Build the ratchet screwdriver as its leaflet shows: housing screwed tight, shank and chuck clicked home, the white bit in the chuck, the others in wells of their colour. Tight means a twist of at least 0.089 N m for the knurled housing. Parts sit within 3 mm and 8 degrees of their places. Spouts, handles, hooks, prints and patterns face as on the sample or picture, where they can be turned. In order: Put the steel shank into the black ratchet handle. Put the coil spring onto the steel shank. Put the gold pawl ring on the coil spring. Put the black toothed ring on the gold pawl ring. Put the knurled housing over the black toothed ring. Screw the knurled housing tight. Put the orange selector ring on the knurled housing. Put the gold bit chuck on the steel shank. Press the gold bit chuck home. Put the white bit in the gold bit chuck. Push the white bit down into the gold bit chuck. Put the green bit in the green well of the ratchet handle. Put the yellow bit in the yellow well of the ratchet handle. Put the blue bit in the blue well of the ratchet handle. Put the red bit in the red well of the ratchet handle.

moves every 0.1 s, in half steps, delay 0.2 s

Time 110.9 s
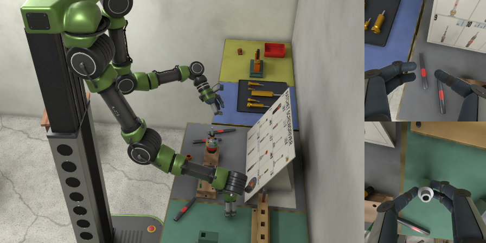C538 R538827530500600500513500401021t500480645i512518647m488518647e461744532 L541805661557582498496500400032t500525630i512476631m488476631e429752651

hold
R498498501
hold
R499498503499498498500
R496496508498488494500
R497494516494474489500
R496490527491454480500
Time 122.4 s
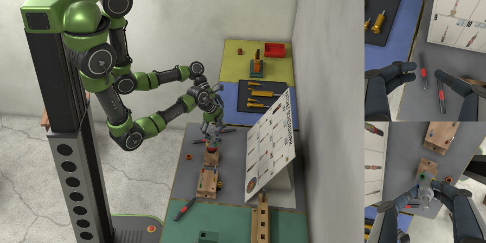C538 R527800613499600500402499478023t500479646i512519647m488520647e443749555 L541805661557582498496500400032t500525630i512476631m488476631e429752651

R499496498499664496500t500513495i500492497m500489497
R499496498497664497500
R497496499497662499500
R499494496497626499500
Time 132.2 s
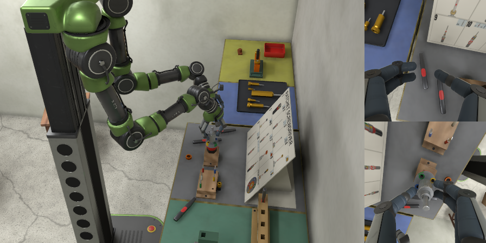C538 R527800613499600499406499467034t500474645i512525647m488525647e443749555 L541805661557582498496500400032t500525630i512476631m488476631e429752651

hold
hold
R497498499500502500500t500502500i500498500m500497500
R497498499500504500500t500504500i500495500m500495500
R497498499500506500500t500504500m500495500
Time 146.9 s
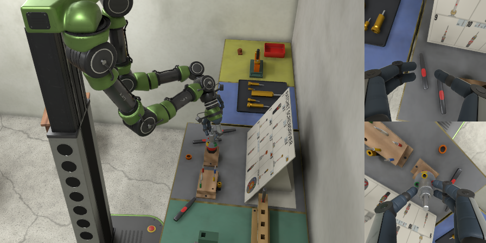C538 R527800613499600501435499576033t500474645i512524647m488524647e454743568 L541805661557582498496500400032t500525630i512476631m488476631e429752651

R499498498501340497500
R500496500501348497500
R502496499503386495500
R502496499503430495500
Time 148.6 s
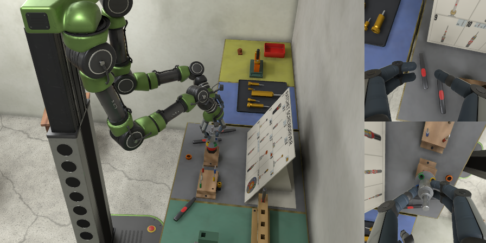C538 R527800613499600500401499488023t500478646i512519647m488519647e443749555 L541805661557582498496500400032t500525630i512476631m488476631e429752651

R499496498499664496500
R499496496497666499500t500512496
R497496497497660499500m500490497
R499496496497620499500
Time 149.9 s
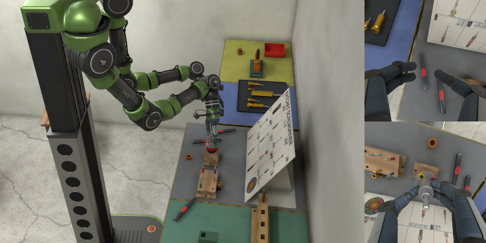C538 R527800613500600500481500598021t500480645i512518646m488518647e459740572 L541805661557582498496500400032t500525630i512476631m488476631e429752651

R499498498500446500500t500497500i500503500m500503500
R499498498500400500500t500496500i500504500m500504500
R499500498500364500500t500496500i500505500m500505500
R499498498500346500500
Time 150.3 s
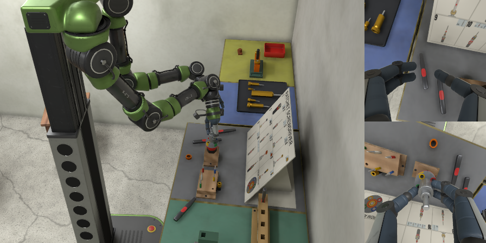C538 R527800613500600500473500596026t500478645i512520647m488520647e458740571 L541805661557582498496500400032t500525630i512476631m488476631e429752651

R499498498499338498500i500502500
R499498498499338498500
R499498498501340497500
R500498500503348497500
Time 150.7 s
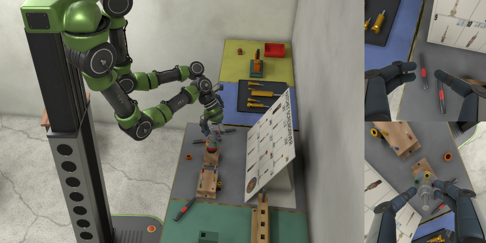C538 R527800613498600500414498550034t500474645i512525647m488525647e449746563 L541805661557582498496500400032t500525630i512476631m488476631e429752651

R502496499503384495500
R502496499503430495500
hold
hold
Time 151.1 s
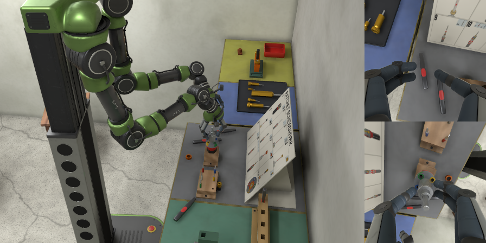C538 R527800613498600499404498472034t500474645i512525647m488525647e443749555 L541805661557582498496500400032t500525630i512476631m488476631e429752651

hold
hold
R497500499500502500500t500502500i500497500m500497500
R497500499500504500500t500504500i500495500m500494500
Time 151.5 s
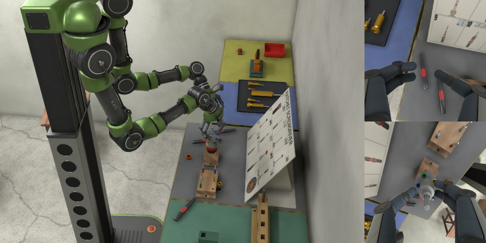C538 R528800613500600500409500459034t500474645i512525647m488525647e442749554 L541805661557582498496500400032t500525630i512476631m488476631e429752651

Rt500504500i500495500
R497498499500512500500t500504501i500495500m500494500
R497498497500550500500t500504501i500495500m500494500
R497498497500596500500t500505500i500499500m500499500
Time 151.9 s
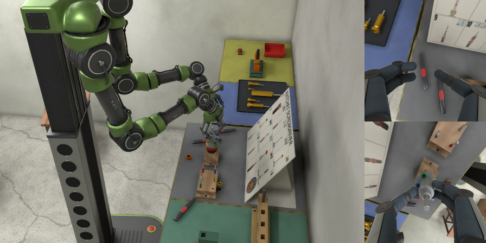C538 R528800613500600500408500460026t500477645i512521647m488521647e443749554 L541805661557582498496500400032t500525630i512476631m488476631e429752651

R499498496500634500500t500503499i500498499m500497499
R499498498499654498500t500507497i500495498m500494497
R499498498499662498500t500510496i500492497m500490496
R499498498499664496500t500511496i500491497
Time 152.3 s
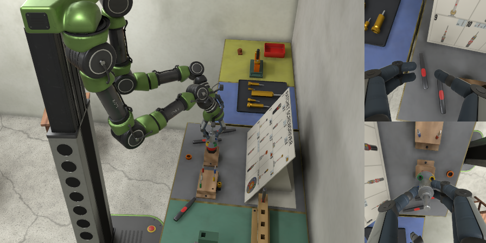C538 R527800613498600500400498508023t500479646i512519647m488519647e444748557 L541805661557582498496500400032t500525630i512476631m488476631e429752651

R499496498497664499500t500511496i500491497m500490497
R499496496497660499500t500512496i500490497
R499496496497620499500m500490497
R499494496497572499500
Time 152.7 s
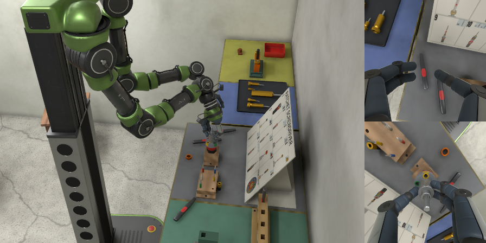C538 R527801613499600501442499582021t500480645i512518646m488518646e452744566 L541805661557582498496500400032t500525630i512476631m488476631e429752651

R497496497
hold
hold
hold
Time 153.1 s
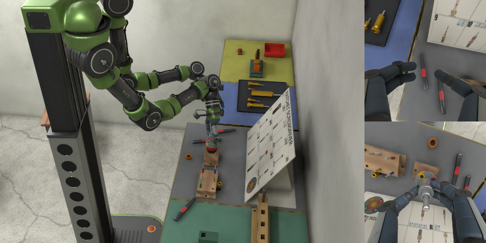C538 R527800613500600500480500598021t500480645i512518646m488518647e459740572 L541805661557582498496500400032t500525630i512476631m488476631e429752651

Rt500510496i500492497m500491497
R499496498500496500500t500504499i500497499m500496499
Rt500499500i500501500m500501500
R497496499500486500500t500498500i500502500m500502500
R497498499500446500500t500497500i500503500m500503500
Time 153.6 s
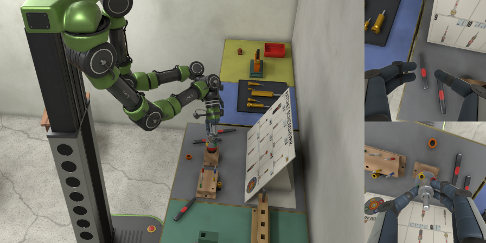C538 R527800613500600500480500598021t500480645i512519646m488518647e459740572 L541805661557582498496500400032t500525630i512476631m488476631e429752651

R497498499500400500500t500496500i500504500m500504500
R497500499500364500500t500496500i500504500m500505500
R499498498500346500500
R499498498500338500500i500502500
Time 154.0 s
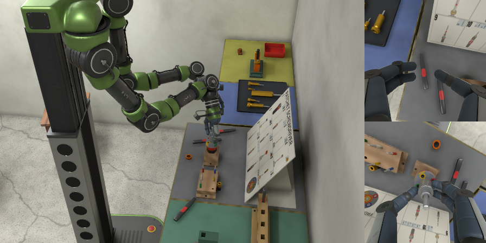C538 R527800613500600500459499591028t500477645i512522646m488521647e457741570 L541805661557582498496500400032t500525630i512476631m488476631e429752651

R499498498501336497500
R499498498501340497500
R500498500503348495500
R502496499503386495500
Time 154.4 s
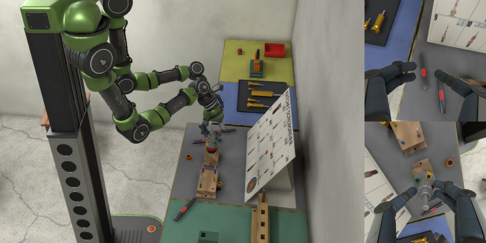C538 R527800613498600500405498530034t500474645i512525647m488525647e447747561 L541805661557582498496500400032t500525630i512476631m488476631e429752651

R502496499503430495500
hold
hold
hold
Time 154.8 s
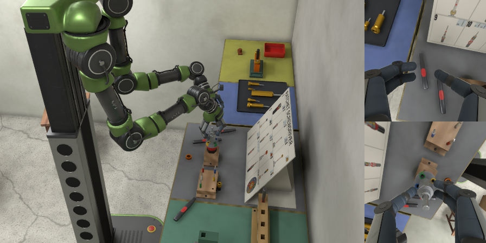C538 R527800613499600500407499463034t500474645i512525647m488525647e443749554 L541805661557582498496500400032t500525630i512476631m488476631e429752651

hold
R497500499500502500500t500502500i500498500m500497500
R497500499500504500500t500505500i500495500m500494500
R499500498500506500500
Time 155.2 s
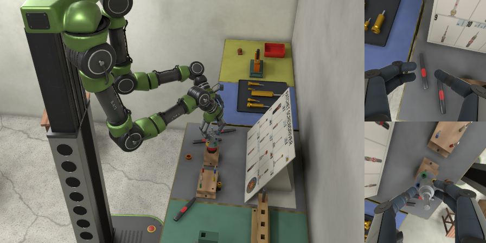C538 R527800613500600500409500459034t500474645i512525647m488525647e442749554 L541805661557582498496500400032t500525630i512476631m488476631e429752651

R499498498500514500500t500505500i500495500m500494500
R499498498500550500500t500505500i500495500m500494500
R497498497500592500500t500501500i500495500m500499500
R499498496500626500500t500504498i500497499m500496498
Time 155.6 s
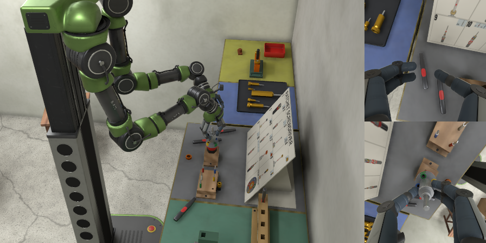C538 R528800613500600500407500463024t500479646i512520647m488520647e442749554 L541805661557582498496500400032t500525630i512476631m488476631e429752651

R499498498499642498500t500509497i500494498m500493497
R499498498499650498500t500510496
R499496498499644496500t500510496i500494497m500492497
R499496498499608496500t500511496i500492497m500491497
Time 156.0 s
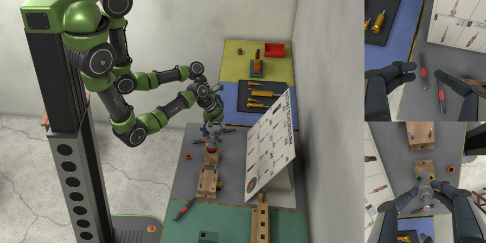C538 R527800613499600500403499525022t500480645i512519647m488518647e445748559 L541805661557582498496500400032t500525630i512476631m488476631e429752651

Rt500512496i500491497m500490497
Rt500509497i500492497m500492497
R499496496500508500500t500507498i500494498m500493498
hold
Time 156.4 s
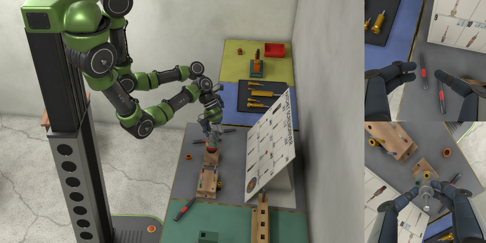C538 R527800613500600500431500573021t500481645i512519646m488518646e452744566 L541805661557582498496500400032t500525630i512476631m488476631e429752651

hold
Rt500506498i500495498m500495498
R497496499500496500500t500502499i500498499m500498499
Rt500499500i500501500m500501500
R497498499500486500500t500498500i500502500m500502500
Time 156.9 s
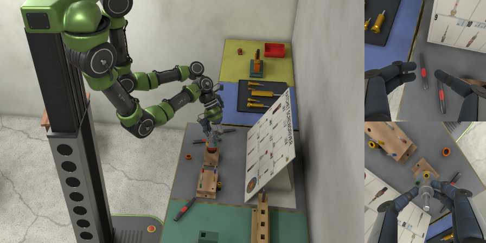C538 R527800613500600500433500574022t500480645i512519646m488519647e452744566 L541805661557582498496500400032t500525630i512476631m488476631e429752651

R497498499500450500500t500497500i500503500m500503500
R498498501500406500500t500496500i500504500m500504500
R498500501500372500500t500497500
R497498499500356500500m500503500
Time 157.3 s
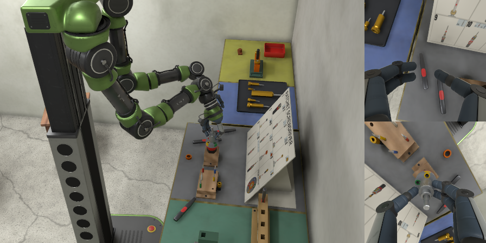C538 R528800613500600500423500564027t500477645i512522646m488521647e451745566 L541805661557582498496500400032t500525630i512476631m488476631e429752651

R499498498502350499500t500499500
R499498498501356497500i500501500
R502498499503394495500t500499500
R502496499503438495500
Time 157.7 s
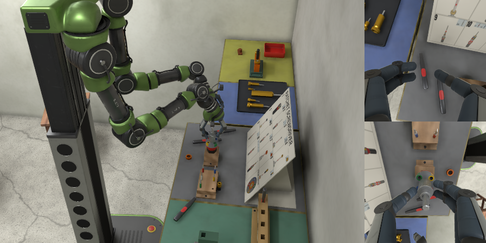C538 R527800613498600499400498493033t500475645i512524646m488525647e445748558 L541805661557582498496500400032t500525630i512476631m488476631e429752651

hold
hold
hold
hold
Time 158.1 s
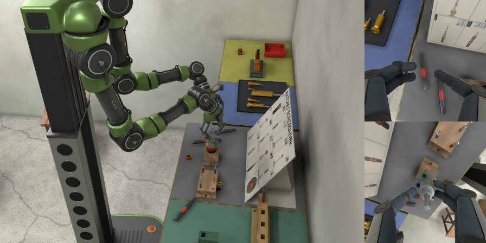C538 R528800613500600500409500458034t500474645i512525646m488525647e443749554 L541805661557582498496500400032t500525630i512476631m488476631e429752651

Rt500503500i500496500m500495500
R497500499500504500500t500504500
Ri500495500m500495500
R496500499500512500500t500504500i500495500m500495500
R497498497500548500500t500504500i500495500m500494499
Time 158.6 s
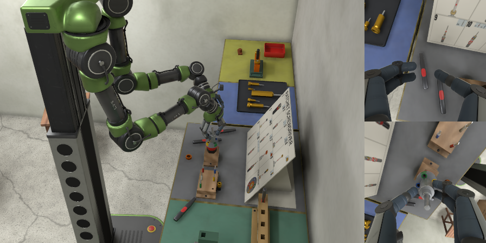C538 R528800613500600500409500458028t500477645i512522646m488521647e442749554 L541805661557582498496500400032t500525630i512476631m488476631e429752651

R497498497500592500500t500504501i500501500m500498500
R499498496500626500500t500502499i500498499m500498499
R499498498499642498500t500507497i500495498m500494498
R499498496499648498500t500510496i500492498m500491497
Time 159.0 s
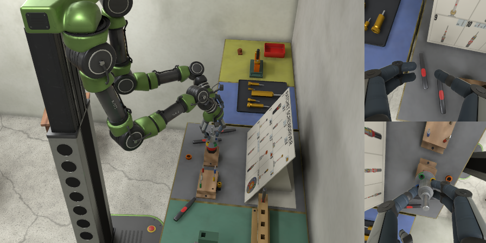C538 R527800613499600500401499485024t500479646i512520647m488519647e443749555 L541805661557582498496500400032t500525630i512476631m488476631e429752651

R499498498497650499500t500511496i500492498m500490497
R499496496497652499500t500511496
R499496496497644499500t500512496i500491498m500490497
R499496496497606499500
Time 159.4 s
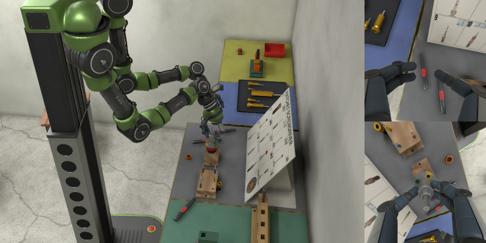C538 R527800613499600501420499560021t500480645i512518646m488518647e449746563 L541805661557582498496500400032t500525630i512476631m488476631e429752651

R499496496497562499500i500491497
hold
hold
hold
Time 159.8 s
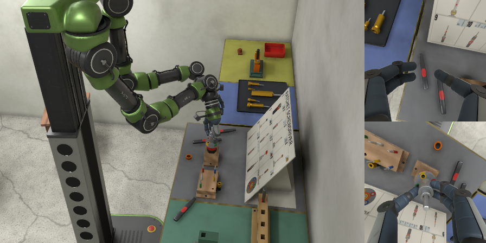C538 R527800613500600500463500593021t500480645i512518646m488518647e457741570 L541805661557582498496500400032t500525630i512476631m488476631e429752651

hold
R499496496500498500500t500509497i500494498m500492497
R497496499500496500500t500503499i500498499m500497499
Rt500499500i500501500m500501500
R497498499500488500500t500498500i500502500m500502500
